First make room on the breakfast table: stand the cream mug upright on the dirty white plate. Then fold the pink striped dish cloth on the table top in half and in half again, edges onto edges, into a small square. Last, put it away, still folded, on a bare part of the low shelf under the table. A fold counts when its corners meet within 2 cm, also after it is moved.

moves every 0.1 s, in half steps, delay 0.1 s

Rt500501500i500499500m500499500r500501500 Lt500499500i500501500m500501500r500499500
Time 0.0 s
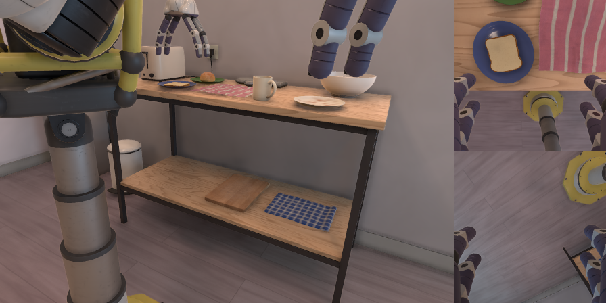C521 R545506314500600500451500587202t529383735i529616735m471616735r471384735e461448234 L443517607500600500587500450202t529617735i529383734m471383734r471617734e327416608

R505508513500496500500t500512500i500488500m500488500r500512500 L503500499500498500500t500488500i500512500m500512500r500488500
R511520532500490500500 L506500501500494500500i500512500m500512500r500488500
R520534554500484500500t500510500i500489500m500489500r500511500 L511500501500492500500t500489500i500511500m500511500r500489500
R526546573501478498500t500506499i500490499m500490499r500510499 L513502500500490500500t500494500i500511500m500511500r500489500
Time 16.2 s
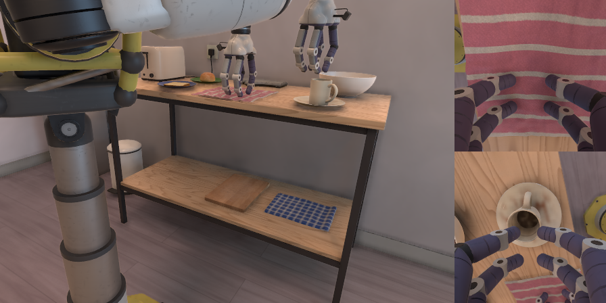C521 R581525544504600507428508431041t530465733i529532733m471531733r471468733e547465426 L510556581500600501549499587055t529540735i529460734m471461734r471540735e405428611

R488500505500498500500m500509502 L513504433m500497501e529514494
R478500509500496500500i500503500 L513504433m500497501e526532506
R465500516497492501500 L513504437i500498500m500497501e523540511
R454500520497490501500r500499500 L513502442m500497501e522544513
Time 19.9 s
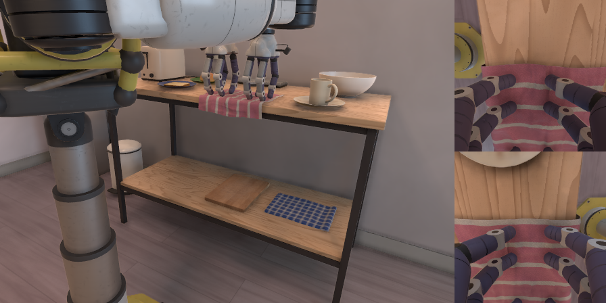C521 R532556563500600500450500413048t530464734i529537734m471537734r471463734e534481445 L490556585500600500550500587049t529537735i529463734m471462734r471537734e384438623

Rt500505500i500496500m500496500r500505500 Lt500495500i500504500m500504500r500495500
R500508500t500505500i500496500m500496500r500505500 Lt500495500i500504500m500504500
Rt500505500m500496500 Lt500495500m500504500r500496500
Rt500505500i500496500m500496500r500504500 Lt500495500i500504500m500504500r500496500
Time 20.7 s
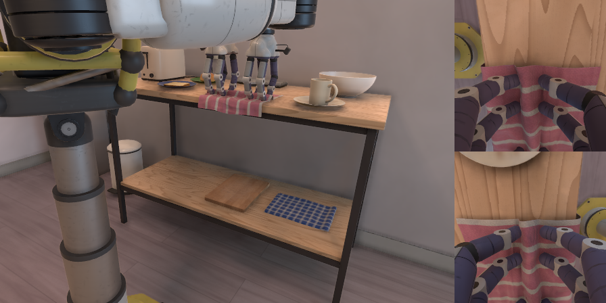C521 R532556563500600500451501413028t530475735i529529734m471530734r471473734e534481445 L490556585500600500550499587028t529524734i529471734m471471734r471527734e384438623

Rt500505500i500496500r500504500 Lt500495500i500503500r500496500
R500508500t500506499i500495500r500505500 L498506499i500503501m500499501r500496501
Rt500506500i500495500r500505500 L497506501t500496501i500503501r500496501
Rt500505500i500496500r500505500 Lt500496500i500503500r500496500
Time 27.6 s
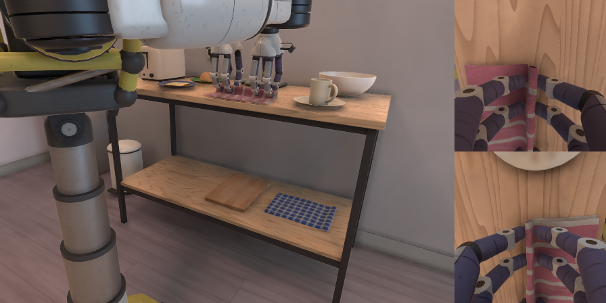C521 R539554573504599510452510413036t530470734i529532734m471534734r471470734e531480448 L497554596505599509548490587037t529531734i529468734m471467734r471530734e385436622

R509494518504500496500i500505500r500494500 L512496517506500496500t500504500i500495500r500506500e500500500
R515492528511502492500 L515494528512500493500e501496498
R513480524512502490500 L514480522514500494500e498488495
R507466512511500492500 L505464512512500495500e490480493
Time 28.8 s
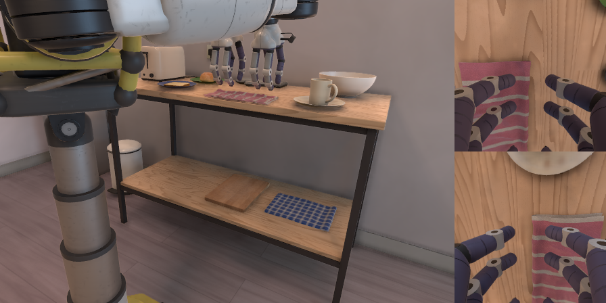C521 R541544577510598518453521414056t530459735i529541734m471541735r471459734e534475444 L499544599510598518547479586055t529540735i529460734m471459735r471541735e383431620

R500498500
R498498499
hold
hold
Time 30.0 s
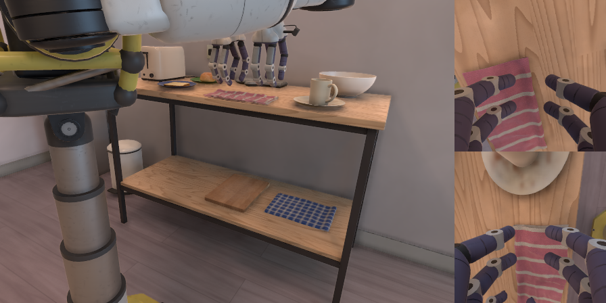C521 R541536554512597520453523415056t530459735i529541734m471541735r471459734e552471422 L501543597509599511571486569055t529540735i529460734m471459735r471541735e383434621

R503484399489500508500 L508498488494534508500e514512503
R503488399487500509500 L507500490494534508500e515510501
R503492399484500510500 L507498490495534506500e515510501
R502494396484500510500 L507498490495534506500e518512500
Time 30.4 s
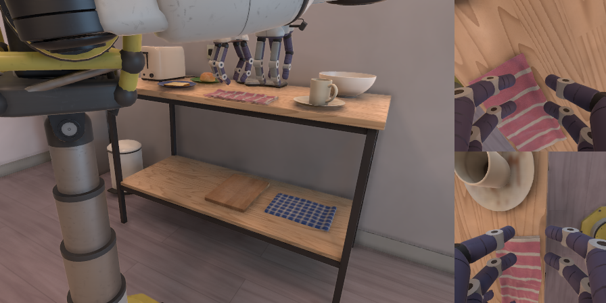C521 R541534533509598515452518414056t530459735i529541734m471541735r471459734e560469406 L502543594505600504587493548055t529540735i529460734m471459735r471541735e386436622

R504496397484500510500 L507500490495534506500e520512501
R504496397484500510500 L509502487496534507500e523508498
R502496401485500508500 L511502483497534505500e526508497
R501496402485500508500 L512506475498534504500
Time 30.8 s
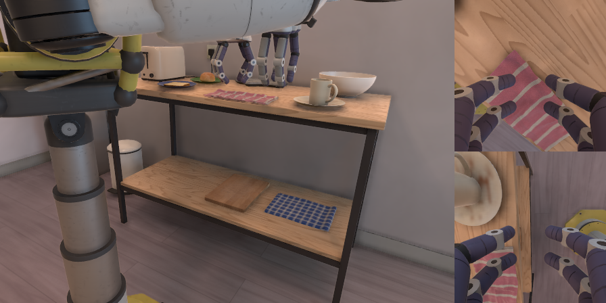C521 R542533511504600508452509413056t530459735i529541734m471541735r471459734e566469391 L504543591501600500597499524055t529540735i529460734m471459735r471541735e391439622

R501496411485500508500 L515508470499534502500
R501498429488500507500 L516510468500534500500
R501500449 L516510468500536500500
R501500471492500503500 L518510469500536500500e524510496
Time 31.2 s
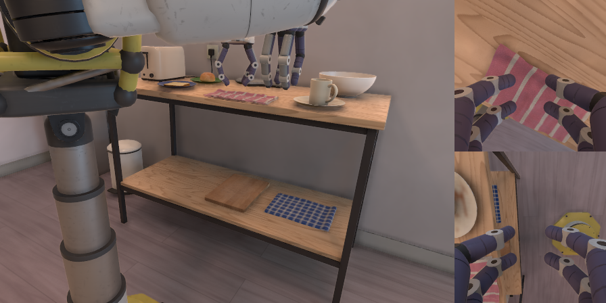C521 R542532495501600502451503413056t530459735i529541734m471541735r471459734e569470380 L507545584500600500600500497055t529540735i529459734m471459735r471541735e396439620

L518510469500534500500e524512496
L516514468498534499500e524512496
L516514468498534499500e522508495
L515514470499534497500e521512497
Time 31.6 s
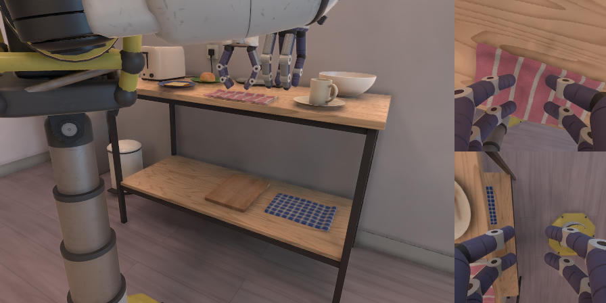C521 R542532494500600500451500413056t530459735i529541734m471541735r471459734e568470381 L510548578500600500596500472055t529540735i529459734m471459735r471541735e402441619

L512520475501534498500
L506530487500528500500
L503532495498520499500
L501530498498512499500
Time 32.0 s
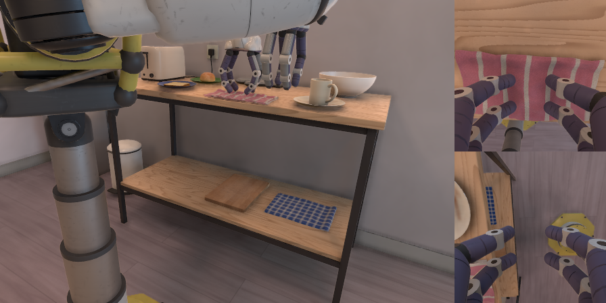C521 R542532494500600499451500413056t530459735i529541734m471541735r471459734e568470381 L512553574500600500588500452055t529540735i529460734m471459735r471541735e406444619

L500522500
L500512500
hold
hold
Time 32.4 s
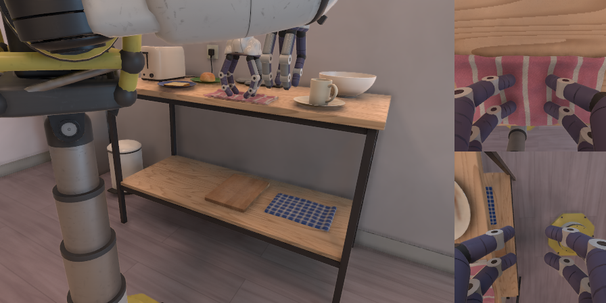C521 R542532494500600500451500413056t530459735i529541734m471541735r471459734e568470381 L512556574500600500587500450055t529540735i529460734m471460735r471541734e406445619

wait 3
L500506500
Li500500501r500499500
Lm500501500
hold
hold
Lt500495500i500505500m500505500r500495500
hold
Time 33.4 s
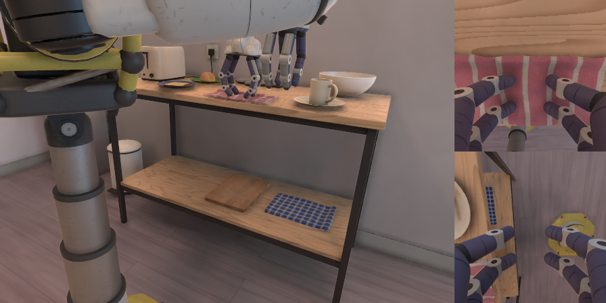C521 R542532494500600500451500413056t530459735i529541734m471541735r471459734e568470381 L512556574500600500587500450055t529540735i529460735m471460735r471540734e407445619

Lt500495500i500505500m500505500
Lt500495500i500505500m500505500r500495500
Lt500495500i500505500m500505500
Lt500495500i500505500m500505500r500496500
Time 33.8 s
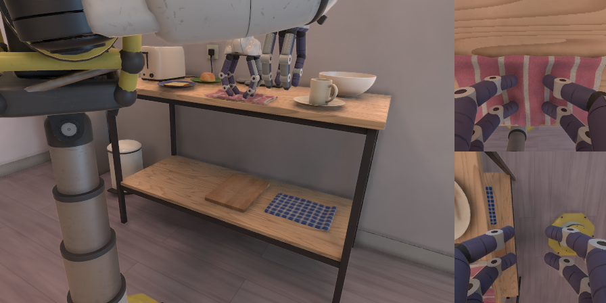C521 R542532494500600500451500413056t530459735i529541734m471541735r471459734e568470381 L512556574500600500587500450041t529532735i529466734m471466734r471534734e406445619

Lt500495500i500505500m500505500r500496500
L499508502t500495500i500505500m500504500r500496500
Lt500495500i500504500m500504500r500496500
L498506499t500495500i500504500m500504500r500496500
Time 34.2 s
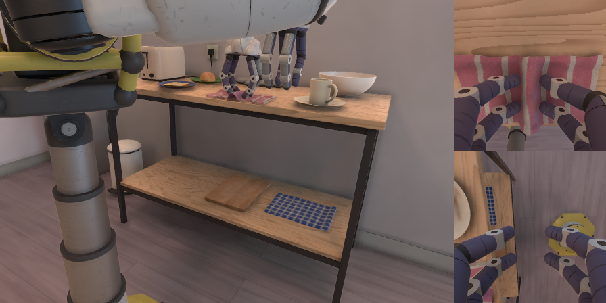C521 R542532494500600500451500413056t530459735i529541734m471541735r471459734e568470381 L512556574500600500587500450031t529527735i529471734m471471734r471530734e406445619

Lt500495500i500504500m500504500r500496500
Lt500495500i500504500m500504500r500496500
Lt500495500i500504500m500504500r500496500
L499506502t500495500i500504500r500496500
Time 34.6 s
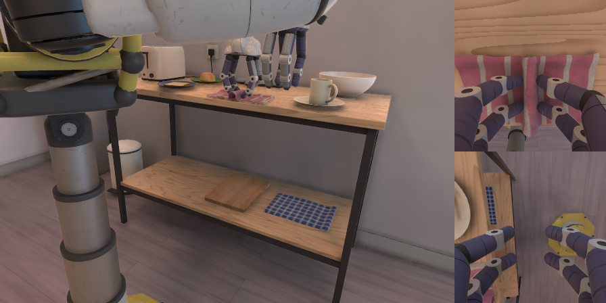C521 R542532494500600500451500413056t530459735i529541734m471541735r471459734e568470381 L512556574500600500587500450020t529521734i529476734m471475734r471525734e406445619

Lt500495500m500504500r500496500
L499508502t500495501i500504501r500502501
Lt500496501m500503501
L500506500t500495500i500504501m500503501
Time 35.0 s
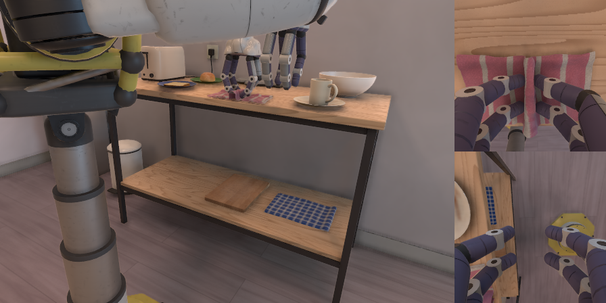C521 R542532494500600500451500413056t530459735i529541734m471541735r471459734e568470381 L512556574501600500587499450010t529515735i529480734m471479734r471523734e406445619

Lt500494499i500505500m500504500r500502500
Lt500494500i500505500m500505500
Lt500495500i500505500m500505500
Lt500499500i500501500m500504500
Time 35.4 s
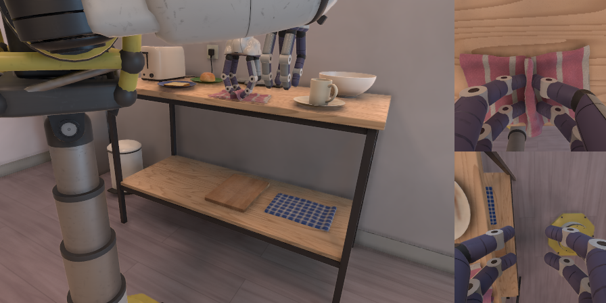C521 R542532494500600500451500413056t530459735i529541734m471541735r471459734e568470381 L512556574501600500587500450001t529510735i529483735m471483734r471525734e406445619

Lt500500499i500501499m500505500
Lm500505500
Lm500505500
L500506500m500505500
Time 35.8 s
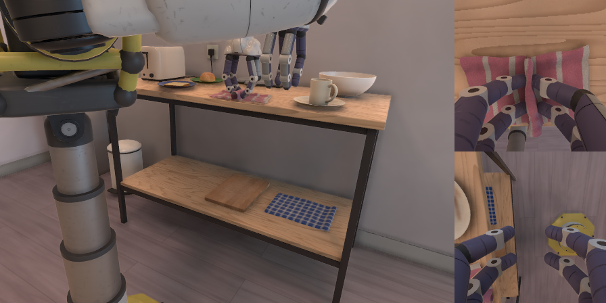C521 R542532494500600500451500413056t530459735i529541734m471541735r471459734e568470381 L512556574501600500587500450002t529510735i529483735m471489734r471525734e406445619

Lm500505500
Lm500501500
Lt500491496i500513495m500511495r500488496
Lt500483492i500525489m500522488r500476490
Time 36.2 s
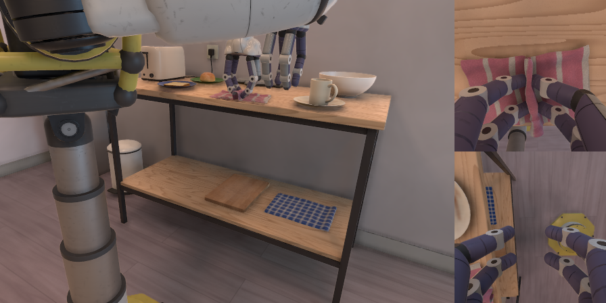C521 R542532494500600500451500413056t530459735i529541734m471541735r471459734e568470381 L512556574500600500587500450002t529510735i529483734m471493734r471525734e406445619

Lt500477488i500534483m500529483r500468486
Li500533484
hold
Lr500471487
hold
L500506500
hold
L498492499499498502500
L497468501497492501500
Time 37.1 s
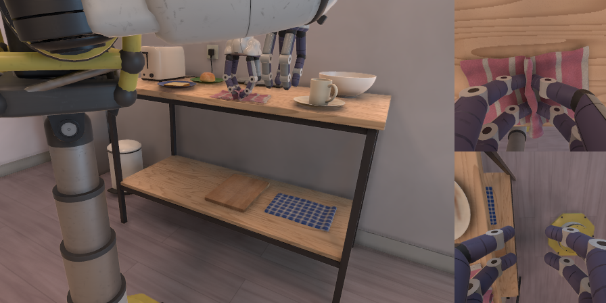C521 R542532494500600500451500413056t530459735i529541734m471541735r471459734e568470381 L512556574500600500587500451000t529509734i529483734m471496733r471521733e406444619

L500440500498486499500
L500418500500480500500e487466491
L498410499500476500500e487466489
L493410496499476502500e484462488
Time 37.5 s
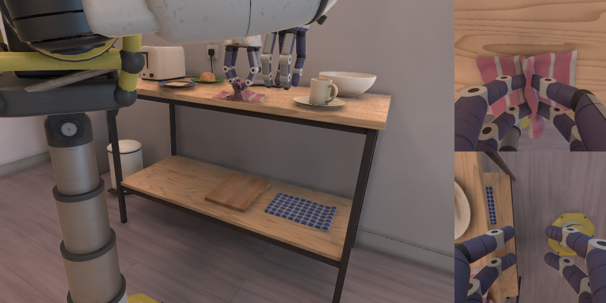C521 R542532494500600500451500413056t530459735i529541734m471541735r471459734e568469381 L512543574501600500592499461000t529509734i529483734m471496733r471521733e403438617

L482422491499472502500e482462487
L470446483501468503500
L460472478501466503500
L452484476499464502500
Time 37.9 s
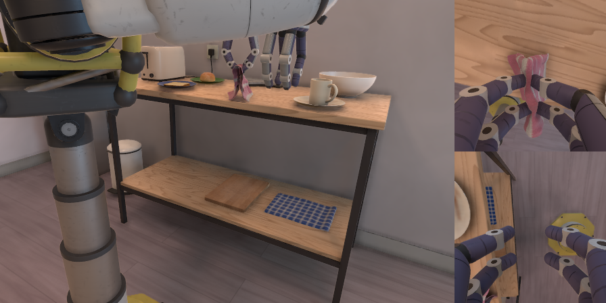C521 R542532494500600500451500413056t530459735i529541734m471541735r471459734e568470381 L507528572501600500598499482000t529509734i529483734m471496732r471521733e397430615

L446490473499462502500e462484504
L444490473499462502500
L447490472499464502500
L447490472498464504500
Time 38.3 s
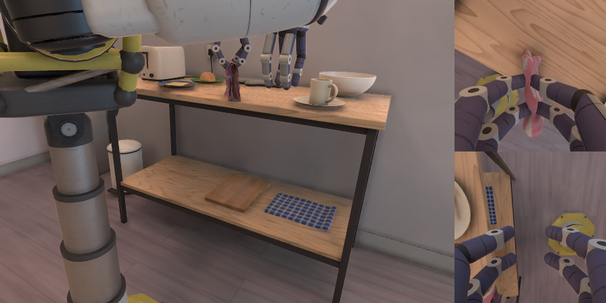C521 R542532494500600500451500413056t530459735i529541734m471541735r471459734e568470381 L496526566501600501600498510000t529509734i529483734m471496732r471521733e388426615

L443490472498462504500e464484500
L443490472496462503500
L444494474497462501500
L444500479498462504500
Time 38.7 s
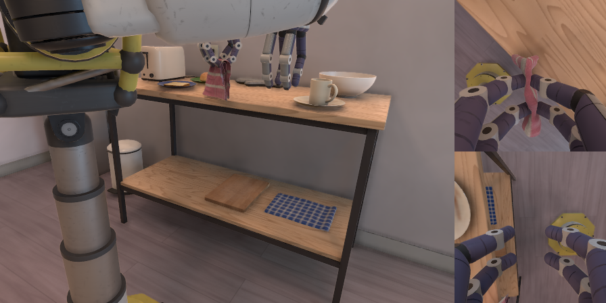C521 R542532494500600500451500413056t530459735i529541734m471541735r471459734e568470381 L485524560502600500593499537000t529509734i529483734m471496732r471521733e379422615

L444506483498462504500e463494502
L444514490498464504500e461502507
L442522496498464504500e461504507
L442526496498464504500e458504508
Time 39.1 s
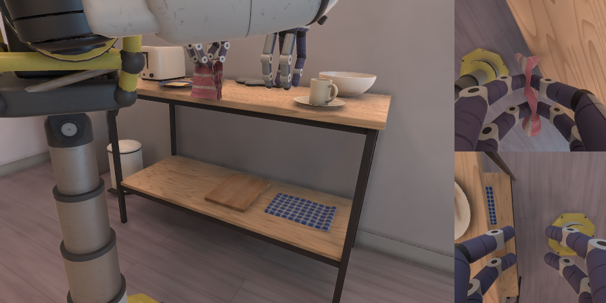C521 R542532494500600500451500413056t530459735i529541734m471541735r471459734e568470381 L472526557501600500579499561000t529509734i529483734m471496732r471521733e370421616

L445524498499464502500e458506508
L445526499499462502500
L452526507499464502500
L467526517499470502500
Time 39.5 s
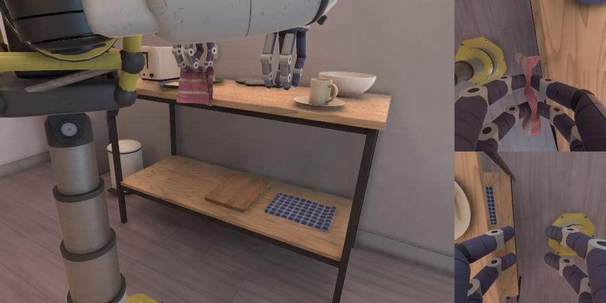C521 R542532494500600500451500413056t530459735i529541734m471541735r471459734e568470381 L461531557501600500559499581000t529509734i529483734m471496732r471521733e360422617

L489522535499480502500
L514520554
L530520566e506524514
L537520570e516524512
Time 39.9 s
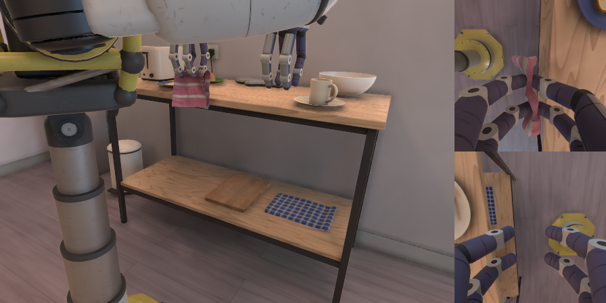C521 R542532494500600500451500413056t530459735i529541734m471541735r471459734e568470381 L460536565501600499549500587000t529509734i529483734m471496732r471521733e357427620

L540520569499500502500e519522512
L538522568496500504500e521522512
L538524568490500506500e524528514
L538528568488500507500
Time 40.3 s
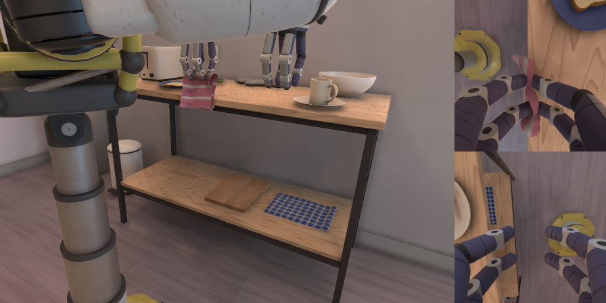C521 R542532494500600500451500413056t530459735i529541734m471541735r471459734e568469381 L467541579498600495549506587000t529509734i529483734m471496732r471521733e362433623

L540530569488500507500
L539530566488500507500
L537530565486500506500
L534528562485500508500e544534510
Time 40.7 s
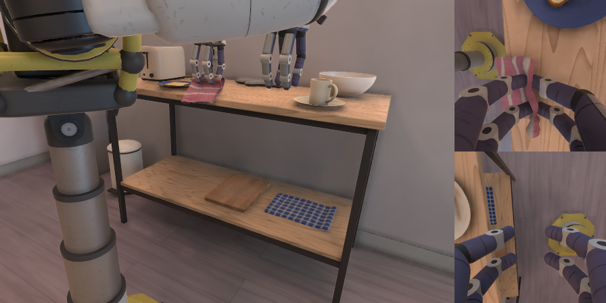C521 R542532494500600499451500413056t530459735i529541734m471541735r471459734e568469381 L475547593491598483548520585000t529509734i529483734m471496732r471521733e370439626

L531526555484500510500
L532526553482500509500
L528526547484498510500
L524522543487498509500
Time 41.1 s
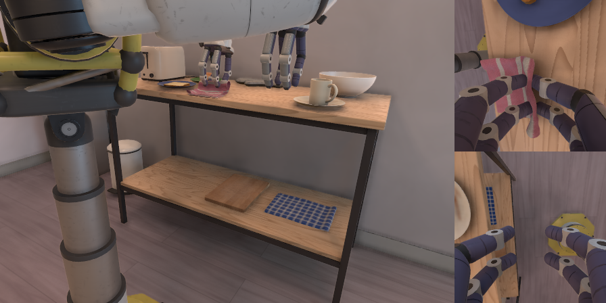C521 R542532494500600499451500413056t530459735i529541734m471541735r471459734e568469381 L481552604483593468546536581000t529509734i529483734m471496732r471521733e382446627

L516516526493500505500
L508506511
L502500501503500499500
hold
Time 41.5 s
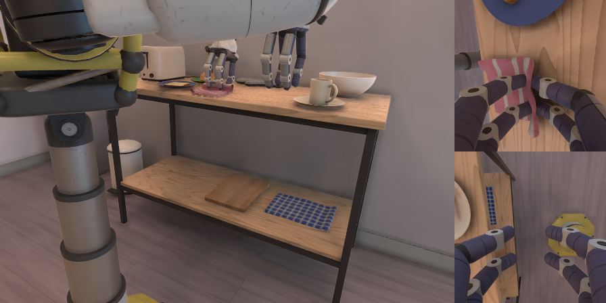C521 R542532494500600499451500413056t530459735i529541734m471541735r471459734e568469381 L484555609480590462544543579000t529509734i529483734m471496732r471521733e388449627

hold
hold
L502498501t500482491i500529486m500523487r500475489
L503496504t500500497i500511494m500502496r500490496
